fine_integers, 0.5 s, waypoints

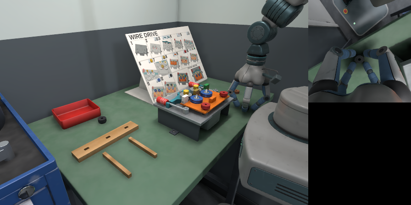R 223 -201 23, 0 0 -100, 99 12 0, 37, tips 0 -28 157, 28 0 157, 0 28 157, -28 0 157. Base. Camera 133 524 364, 52 -72 -45, -82 -58 -1
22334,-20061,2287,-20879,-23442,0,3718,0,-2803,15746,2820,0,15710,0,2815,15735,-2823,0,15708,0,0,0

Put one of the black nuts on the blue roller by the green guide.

22287,-20085,2065,-20898,-23462,-25,978,0,-1916,15742,1973,0,15760,0,2120,15750,-1996,0,15757,-2,1,-1
